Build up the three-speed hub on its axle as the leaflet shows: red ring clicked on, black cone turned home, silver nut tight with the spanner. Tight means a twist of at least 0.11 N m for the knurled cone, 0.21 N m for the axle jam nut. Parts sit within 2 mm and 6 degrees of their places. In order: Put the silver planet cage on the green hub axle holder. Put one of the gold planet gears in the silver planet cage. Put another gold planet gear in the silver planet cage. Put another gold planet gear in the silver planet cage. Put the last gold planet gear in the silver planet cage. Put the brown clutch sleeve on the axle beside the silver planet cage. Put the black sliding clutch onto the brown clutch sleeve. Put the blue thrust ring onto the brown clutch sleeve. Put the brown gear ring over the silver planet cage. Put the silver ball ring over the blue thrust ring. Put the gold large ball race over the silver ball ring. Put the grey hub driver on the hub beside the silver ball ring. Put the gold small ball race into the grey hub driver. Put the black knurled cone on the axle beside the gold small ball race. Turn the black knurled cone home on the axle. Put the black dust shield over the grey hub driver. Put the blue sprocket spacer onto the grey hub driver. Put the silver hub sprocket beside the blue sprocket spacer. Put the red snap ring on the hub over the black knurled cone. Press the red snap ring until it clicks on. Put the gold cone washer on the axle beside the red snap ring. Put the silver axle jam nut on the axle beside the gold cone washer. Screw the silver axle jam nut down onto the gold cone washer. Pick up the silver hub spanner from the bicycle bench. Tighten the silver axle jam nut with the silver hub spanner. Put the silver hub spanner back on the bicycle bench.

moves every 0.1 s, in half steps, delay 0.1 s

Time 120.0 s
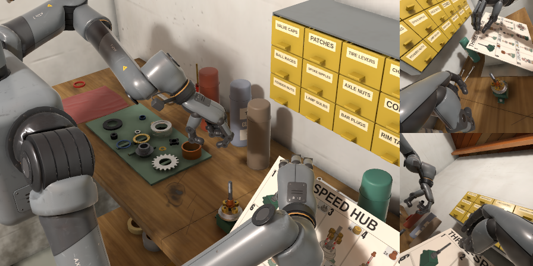C533 R541661450516556581509417556013t517532624i525561624m506561624r486561621e452684386 L499676506501600500401501513017t517477608i526431609m506456575r487460566e411608570

L459532589500482500500
L458534591501482501500e432506520
L458534591501480501500e434502516
L459534589500480500500e435504511
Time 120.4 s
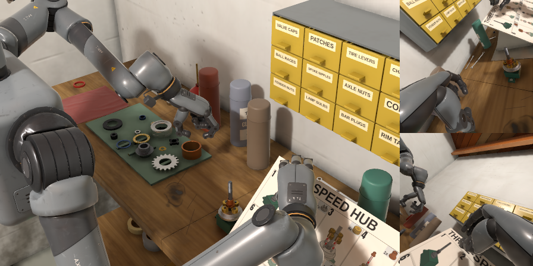C533 R541662450516556581509417556013t517532624i525561624m506561624r486561621e452684386 L490683527501600500400501499017t517477608i526431609m506456575r487460566e395611577

L459532589500482500500
L458534591500482500500
L458534591500480500500
L461532591500480500500
